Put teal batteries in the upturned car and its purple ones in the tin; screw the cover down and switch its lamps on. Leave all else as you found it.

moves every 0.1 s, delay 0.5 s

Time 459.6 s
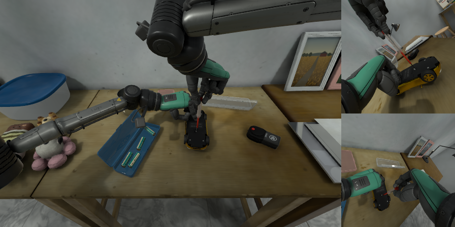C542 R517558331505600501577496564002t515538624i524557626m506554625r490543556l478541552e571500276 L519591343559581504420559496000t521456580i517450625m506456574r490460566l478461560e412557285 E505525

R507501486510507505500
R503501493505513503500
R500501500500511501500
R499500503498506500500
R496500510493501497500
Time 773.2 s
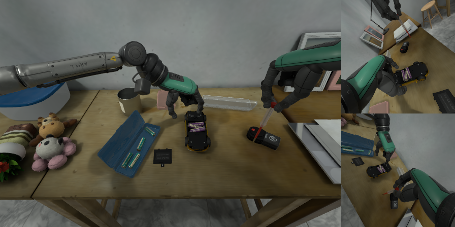C542 R552548311501600501456499590003t514538624i523556625m506556625r490543556l478542551e621536239 L511575334514599502402514489040t515491624i515416625m506456575r490460566l479461560e409528288 E505525

L535471491501499479500e504500502
L536466493501497476500e504500502
L536463495500494474500e504500502
L533461500499490474500e504501502
L528462505498486475500e506502503
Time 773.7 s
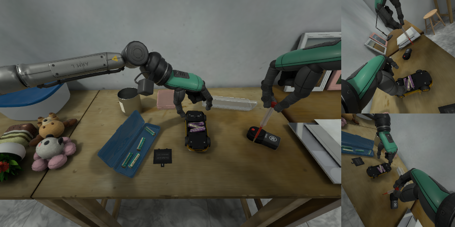C542 R552548311501600501456499590003t514538624i523556625m506556625r490543556l478542551e621536239 L518571332527596502404527491039t515491625i515416625m506456574r490460566l479461560e410528288 E505525

L521466511497482477500
L514475516495477481500e507501503
L507486521493474487500e507500503
L499499523491471494500e508500503
L492511524489470500500e510501504
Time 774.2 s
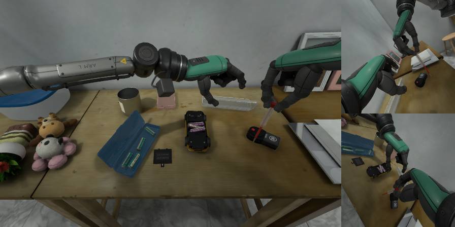C542 R552548311501600501456499590003t514538624i523556625m506556625r490543556l478542551e621536239 L537553329562578506423562484039t515491625i515416625m506456574r490460566l479461560e412527289 E505525

L487521522487470505500e510501504
L482531519485471511500e512501505
L478536513483473515500e514501505
L474539507481476518500e513503504
L472539500480479520500e512504504
